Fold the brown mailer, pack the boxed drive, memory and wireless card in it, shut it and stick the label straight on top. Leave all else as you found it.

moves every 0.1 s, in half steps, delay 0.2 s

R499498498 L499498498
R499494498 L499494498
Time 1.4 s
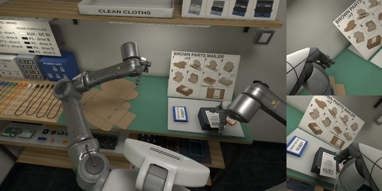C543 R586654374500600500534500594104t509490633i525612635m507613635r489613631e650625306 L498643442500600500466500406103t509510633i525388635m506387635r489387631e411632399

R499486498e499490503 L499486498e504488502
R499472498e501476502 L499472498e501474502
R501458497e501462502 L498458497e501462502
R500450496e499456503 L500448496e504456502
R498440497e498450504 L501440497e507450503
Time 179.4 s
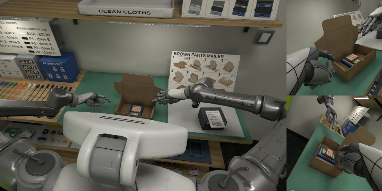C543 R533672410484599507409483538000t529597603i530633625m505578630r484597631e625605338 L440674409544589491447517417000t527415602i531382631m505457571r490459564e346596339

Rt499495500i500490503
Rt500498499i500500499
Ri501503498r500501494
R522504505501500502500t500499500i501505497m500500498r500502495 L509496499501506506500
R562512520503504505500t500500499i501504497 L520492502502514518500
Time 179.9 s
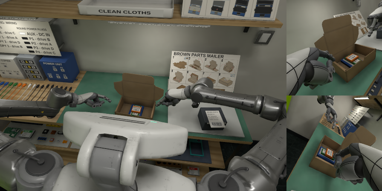C543 R533672410484598507409483538000t527585603i530614634m506544571r490539567e625605338 L440674409544589491447517417000t527415602i531382631m505457571r490459564e346596339

R592518537503506508500i500504497 L529488505505522527500
R594518550501504506500i500504497 L533486508506524532500
R568516568502504503500t500500499i500504497e490534518 L532486506506524532500
R533512590501502502500i501504497e463534551 L528488506504524533500e546448540
R508508580i501504497e458528557 L526488505503524531500e589422553
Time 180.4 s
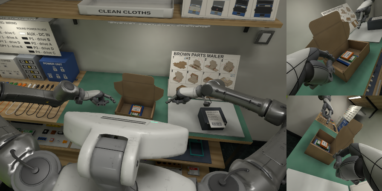C543 R552676421480597509411478541000t527585603i530615634m505544570r490541563e627612335 L446672410522597489431508428000t527415602i531382631m505457571r490459564e359579352

R496502543i501504497 L525494506504524533500e604410553
R499496510 L535484504506524532500e606416549
L546488495505524530500e599446545
Ri500504497 L559488496503518527500e606452542
Ri500504497 L578490494497508521500e616460543
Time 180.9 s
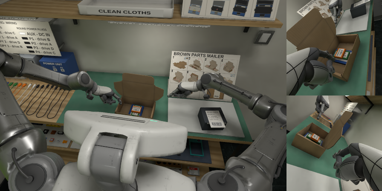C543 R553677432479597509412478541000t527585603i531615634m505544570r490541563e622615342 L453670411494599491418490444000t527415602i531382631m505457571r490459564e381562363

Ri500504497 L595494493493502516500e625468542
Ri501504497 L604498489491500512500
Ri501504497 L606512493493500511500
Ri501504497 L604530501495500510500
L586554505495500508500
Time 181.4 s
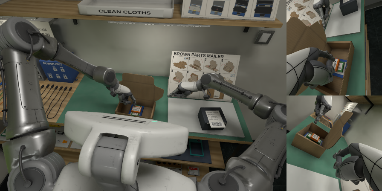C543 R553677432480597509412478541000t527585603i531615634m505544570r490541563e622615342 L476669410478597486418474448000t527415602i531382631m505457571r490459564e413553372

L558576506496500505500
L528590504
Ri500504497 L507592500500500500500
Ri500504497 L493578497
L488554496
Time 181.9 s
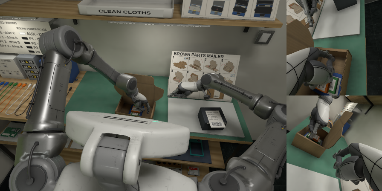C543 R553677432480597509412478541000t527585603i531615634m505544570r490541563e622615342 L490689411473595482420468450000t527415602i531382631m505457571r490459564e434566381

Ri501504497 L488530496
Ri501504497 Li499500500
Ri501504497
Li499501501
Li499500501
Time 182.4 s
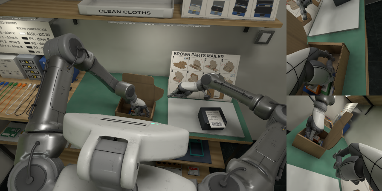C543 R553677431480597509412478541000t527585603i531615634m505544570r490541563e622616342 L489694411477596485418473449000t527415602i532382630m505457571r490459564e432571384

hold
hold
R497498502 Li499499500
R496498505
hold
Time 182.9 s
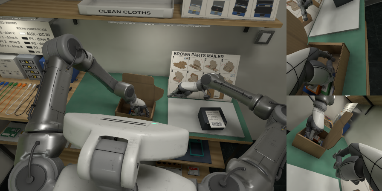C543 R553677432480597509412478541000t527585603i531615634m505544570r490541563e622616342 L489694411478597485418474449000t527415602i531382631m505457571r490459564e431571384

R498500501
hold
R497500499 Li498498500
R465500505
R426502511 Li498498499
R423504489500502500500i500504497 Li499499499
